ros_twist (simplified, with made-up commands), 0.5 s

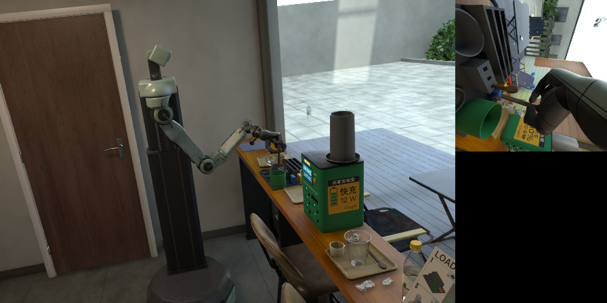R 181 626 183, 83 3 -55, 0 100 6, 0, tips 23 44 129, 25 67 131, 8 53 78, -13 51 70. Base. Camera 2154 24 881, -94 14 -31, 18 98 -11

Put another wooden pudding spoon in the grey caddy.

twist: {linear: {x: -0.069, y: 0.057, z: -0.044}, angular: {x: -0.02, y: -0.33, z: 0.01}}
gripper: {position: 0.000}
thumb: {thumb_x: -0.002, thumb_y: -0.002, thumb_z: 0.000}
index: {index_x: -0.002, index_y: 0.002, index_z: 0.002}
middle: {middle_x: 0.000, middle_y: 0.000, middle_z: 0.004}
ring: {ring_x: 0.000, ring_y: -0.002, ring_z: 0.005}
cmd_vel: {linear: {x: 0.000, y: 0.000}, angular: {z: 0.000}}
